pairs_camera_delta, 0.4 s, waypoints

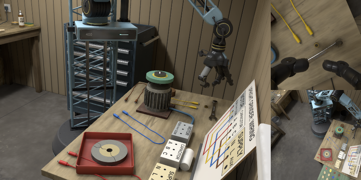R 361 -20 1236, -8 91 40, 84 -16 53, 25, tips 0 -25 158, 30 125 157, 0 23 160, -30 118 163. Base. Camera 575, 7 -91 -40

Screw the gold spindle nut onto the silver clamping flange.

position x=-5 y=+101 z=+47 rotation rx=+1.4 ry=-20.8 rz=-9.2 grip=+1 thumb thumb_x=+0 thumb_y=+0 thumb_z=+0 index index_x=+0 index_y=+0 index_z=+0 middle middle_x=+0 middle_y=+0 middle_z=+0 ring ring_x=+0 ring_y=+7 ring_z=-7 | base forward=+0 left=+0 turn_left=+0.0
